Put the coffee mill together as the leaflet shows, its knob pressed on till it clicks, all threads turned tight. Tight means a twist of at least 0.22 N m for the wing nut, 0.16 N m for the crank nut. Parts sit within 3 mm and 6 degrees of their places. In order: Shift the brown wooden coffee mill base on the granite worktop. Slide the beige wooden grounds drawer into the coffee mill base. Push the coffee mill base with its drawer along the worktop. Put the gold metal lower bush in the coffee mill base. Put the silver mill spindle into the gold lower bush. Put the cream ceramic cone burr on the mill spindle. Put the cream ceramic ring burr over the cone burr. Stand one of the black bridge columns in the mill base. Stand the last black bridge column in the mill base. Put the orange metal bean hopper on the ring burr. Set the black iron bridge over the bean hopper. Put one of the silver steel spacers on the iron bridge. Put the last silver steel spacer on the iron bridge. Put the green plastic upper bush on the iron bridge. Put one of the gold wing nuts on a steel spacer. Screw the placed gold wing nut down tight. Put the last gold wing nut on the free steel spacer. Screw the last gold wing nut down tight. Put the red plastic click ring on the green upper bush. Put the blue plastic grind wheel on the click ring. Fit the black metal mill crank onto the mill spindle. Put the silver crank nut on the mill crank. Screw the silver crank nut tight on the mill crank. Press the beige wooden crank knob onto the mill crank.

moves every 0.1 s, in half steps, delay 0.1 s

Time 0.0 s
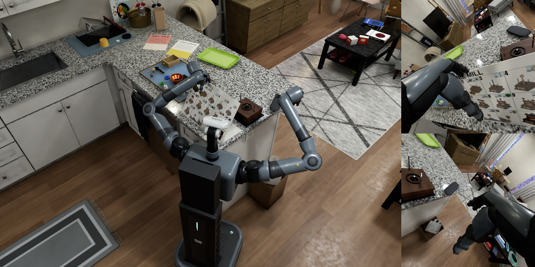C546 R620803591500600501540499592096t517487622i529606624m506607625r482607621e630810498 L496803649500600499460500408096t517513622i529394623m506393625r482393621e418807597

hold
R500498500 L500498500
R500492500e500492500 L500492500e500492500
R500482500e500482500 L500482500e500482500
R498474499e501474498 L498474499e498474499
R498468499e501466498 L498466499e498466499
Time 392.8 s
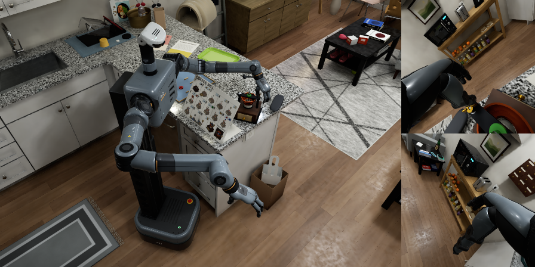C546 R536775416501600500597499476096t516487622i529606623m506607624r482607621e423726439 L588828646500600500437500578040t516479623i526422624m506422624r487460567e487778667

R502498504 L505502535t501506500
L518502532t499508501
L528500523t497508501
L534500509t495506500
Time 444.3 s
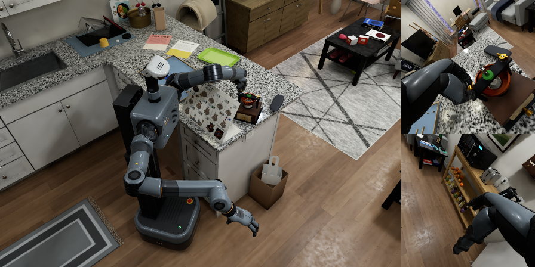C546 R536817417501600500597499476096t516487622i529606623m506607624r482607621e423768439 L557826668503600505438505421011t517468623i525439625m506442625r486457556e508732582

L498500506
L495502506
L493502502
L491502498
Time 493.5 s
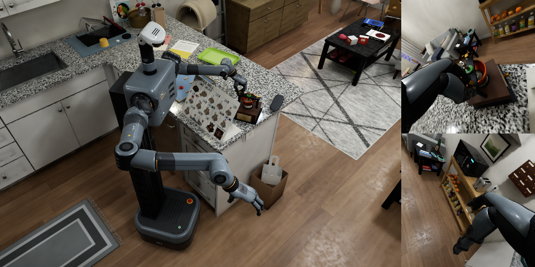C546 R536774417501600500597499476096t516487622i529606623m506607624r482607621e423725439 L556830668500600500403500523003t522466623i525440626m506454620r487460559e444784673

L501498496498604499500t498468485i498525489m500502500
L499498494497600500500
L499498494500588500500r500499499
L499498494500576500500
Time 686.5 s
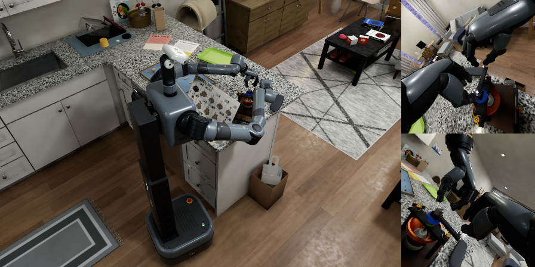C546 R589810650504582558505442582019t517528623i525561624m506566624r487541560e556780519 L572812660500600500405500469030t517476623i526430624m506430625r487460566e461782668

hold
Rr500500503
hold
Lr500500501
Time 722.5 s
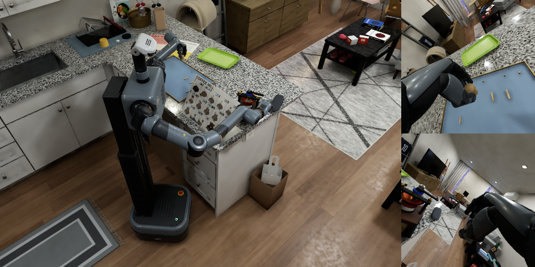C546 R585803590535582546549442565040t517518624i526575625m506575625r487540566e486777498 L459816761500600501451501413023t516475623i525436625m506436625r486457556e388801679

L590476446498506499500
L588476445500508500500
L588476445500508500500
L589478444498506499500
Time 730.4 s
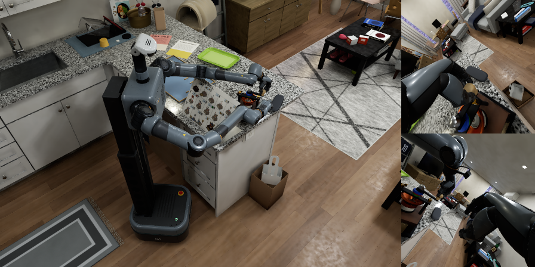C546 R585803590535581546549442565040t517518624i526575625m506575625r487540566e486777498 L593817651495600502420497440021t516474623i525436625m506436625r486457556e491786665

L499524502
L499528502
L499530502
L499532502500500503500
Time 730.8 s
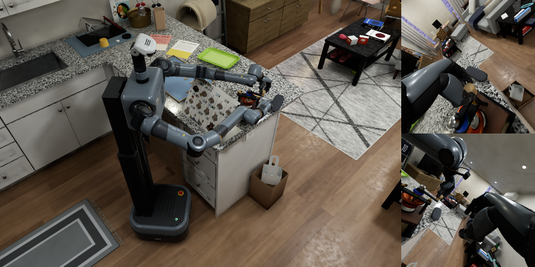C546 R585803590536581546549442565040t517518624i526575625m506575625r487540566e486777498 L593818651496600502420498440021t516474623i525436625m506436625r486458556e490786664

L499532504
hold
hold
hold
L499520504
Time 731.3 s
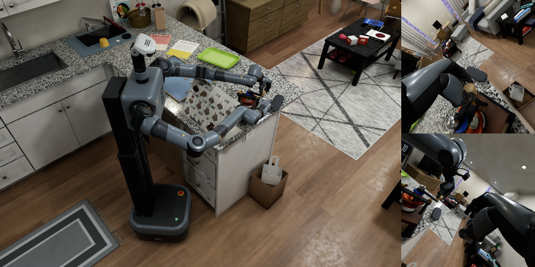C546 R584803589536581546549442565040t517518624i526575625m506575625r487540566e486777498 L593819651496600502420498440021t516474623i525436625m506436625r486458556e490787664

L497510503
L497500503
L499494504
L499492502
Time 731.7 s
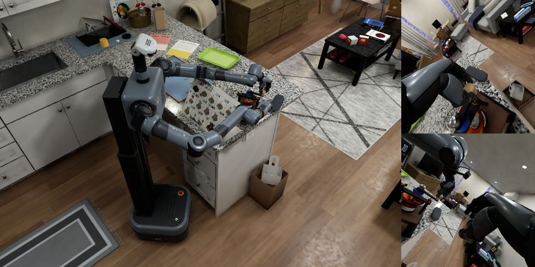C546 R585803590535582546549442565040t517518624i526575625m506575625r487540566e486777498 L593818651495600502420497440021t516474623i525436625m506436625r486458556e490786664

L499492502
L500492500
hold
L500494497
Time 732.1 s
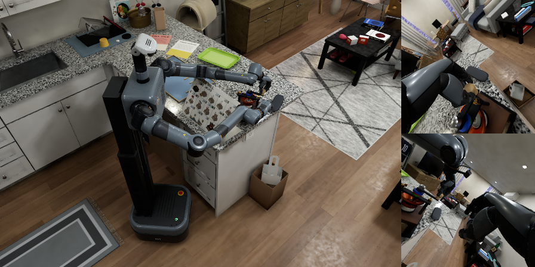C546 R585803590535582546549442565040t517518624i526575625m506575625r487540566e486777498 L592816652495600502420497440021t516474623i525436625m506436625r486458556e491786665

L500492497
hold
hold
hold
L503502503
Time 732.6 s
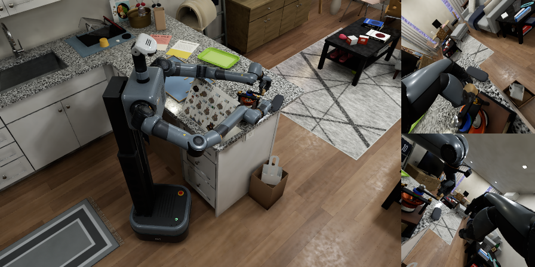C546 R585803590535582546549442565040t517518624i526575625m506575625r487540566e486777498 L592816652495600502420497440021t516474623i525437625m506436625r486458556e491786665

L503506505t504472491i499514495m500514493
L502506504t501490498i500505499m500505498
Lt500501500i500499500m500499500
Lm500498500
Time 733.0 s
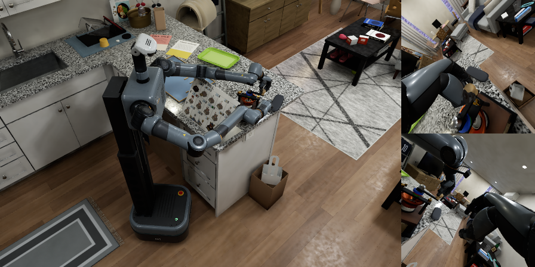C546 R585803590535582546549442565040t517518624i526575625m506575625r487540566e486777498 L593817652495600502420497440022t516475624i525436625m506436625r486458556e491786665

Lt500501500i500498500m500498500
Lt500501500i500498500m500498500
Lt500504500i501494500m500494500r500501502
Lt500509499i501489499m500489499r500501505
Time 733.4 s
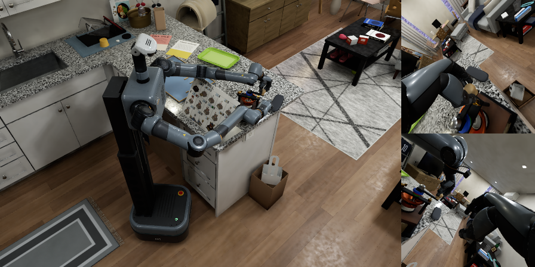C546 R585803590535582546549442565040t517518624i526575625m506575625r487540566e486777497 L593817652495600502420497440027t516478624i525434625m506433625r486458556e491786665

Li501489499m500489499r500500506
Lt501504500i501493500m500493500r500501506
Lm500498500r500501505
Lr500501504
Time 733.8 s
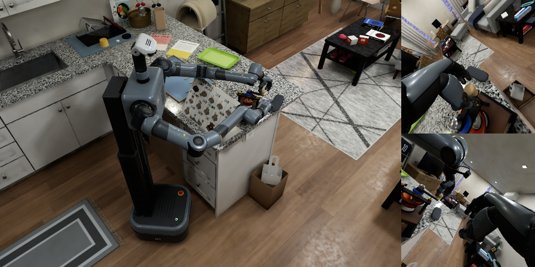C546 R585803590535582546549442565040t517518624i526575625m506575625r487540566e486777498 L593817652495600502420497440047t516486623i526423624m506422625r487458562e491786665

Lt500499500
hold
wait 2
Lt500495500i499505500m500505500
hold
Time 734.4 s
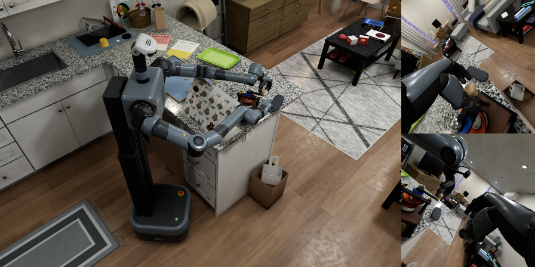C546 R585803590535582546549442565040t517518624i526575625m506575625r487540566e486777498 L593817652495600502420497440046t517485623i526422625m506422625r487459566e491786665

Li499506500m500505500
Lt500496500i499506500m500505500
Li499506500m500505500
Lt500496500i499506500m500505500
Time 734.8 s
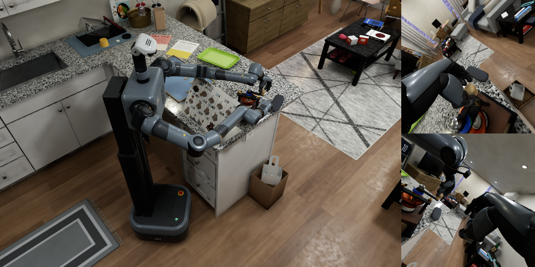C546 R585803590535582546549442565040t517518624i526575625m506575625r487540566e486777498 L593817652495600502420497440033t517479623i526430625m506429625r487459566e491786665

Lt500496500i499506500m500505500
Lt500496500i499506500m500505500
Lt500501500i500502500m500505500
Lt500499500i500503499m500501500
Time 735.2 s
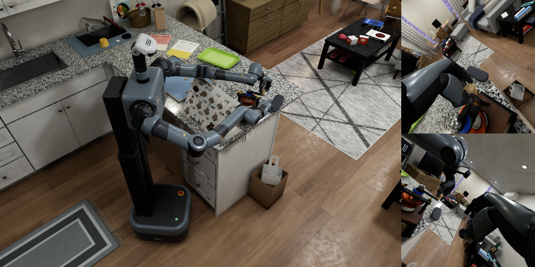C546 R585803590535582546549442565040t517518624i526575625m506575625r487540566e486777498 L593817652495600502420497440025t517477624i525436625m506435625r487459566e491786665

Lt501485496i499508497m500506497r500500499
Lt503470491i499514495m500511495r500500497
Lt504463485i499518493m500515492
Lt504464487m500515493r500500497
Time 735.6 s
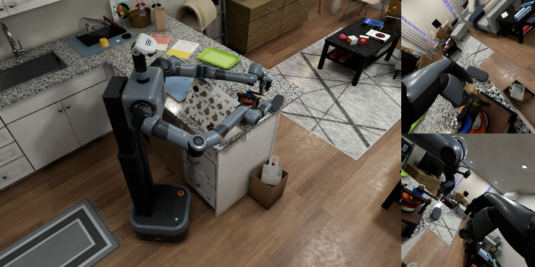C546 R585803590535582546549442565040t517518624i526575625m506575625r487540566e486777498 L593817652495600502420497440022t516475623i525437625m506436624r487459564e491786665

Lt505465486i498519493m500517492r500500497
hold
Lr500500497
hold
Lr500499497
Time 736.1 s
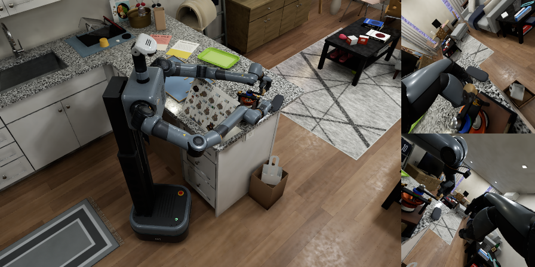C546 R585803590535582546549442565040t517518624i526575625m506575625r487540566e486777498 L593817652495600502420497440021t516474623i525437625m506436624r487459561e491786665

hold
L500498500
L500496500r500499498
L500494500
